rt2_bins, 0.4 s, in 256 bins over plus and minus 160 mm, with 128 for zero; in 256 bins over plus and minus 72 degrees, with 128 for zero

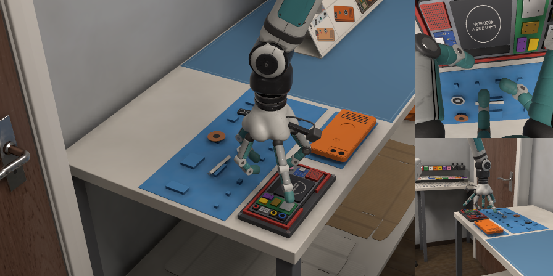R 501 231 44, 3 2 -100, 76 64 3, 47, tips 0 -33 134, 113 -37 129, 18 25 133, -18 25 133, -111 -36 131. Base. Camera -211 1068 874, 60 -57 -57, -72 -69 -6

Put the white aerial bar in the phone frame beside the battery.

0 171 130 126 134 123 182 192 128 131 127 127 129 129 127 126 126 129 126 126 128 128 128 128 128 128
